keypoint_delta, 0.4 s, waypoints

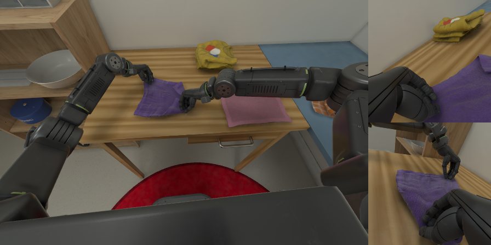R 2 462 360, -30 92 -25, -71 -5 70, 7, tips 13 30 105, 18 49 105, 4 49 105, -11 49 102, -23 51 91. L -160 466 531, 35 94 -4, -36 10 -93, 5, tips 13 -31 104, 17 -48 105, 3 -48 105, -11 -50 102, -23 -51 92. Base. Head -6 57. Camera 1264, 0 84 54, 100 0 0

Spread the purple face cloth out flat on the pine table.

R515500486497500501503500495t500500500m499498500r500499500l500500500 L499504502500500492503500500t500500500i500500500m500499500r500495502l500499500 B500500500 E500499
